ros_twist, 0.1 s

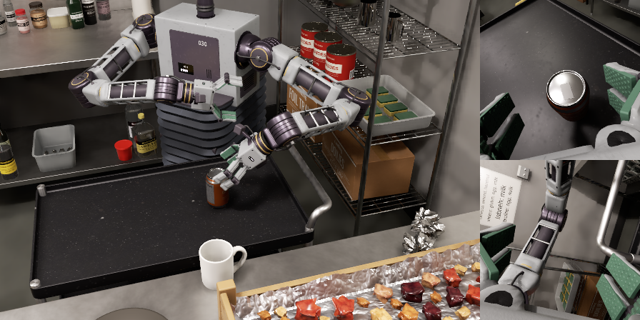R 296 291 177, -52 83 -19, 10 -15 -98, 112. L 541 374 78, 27 -70 -66, -93 -37 1, 110. Camera 1596 1050 951, -72 -42 -55, -49 87 -2

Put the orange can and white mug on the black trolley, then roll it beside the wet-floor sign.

right_twist: {linear: {x: 0.000, y: 0.000, z: 0.000}, angular: {x: 0.00, y: 0.00, z: 0.00}}
right_gripper: {position: 0.112}
left_twist: {linear: {x: 0.104, y: 0.110, z: 0.103}, angular: {x: 0.06, y: 0.08, z: 0.57}}
left_gripper: {position: 0.110}
